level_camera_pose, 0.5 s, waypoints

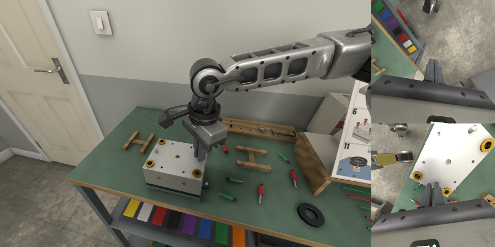R 38 308 276, 0 100 0, -52 0 86, 7. L -347 220 96, 0 100 0, -85 0 -53, 0. Base. Head -21 36. Camera 443, 0 59 80, 100 0 0
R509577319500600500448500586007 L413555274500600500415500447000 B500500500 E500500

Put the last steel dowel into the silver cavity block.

R509580319500600500448501586000 L413555274500600500415500447005
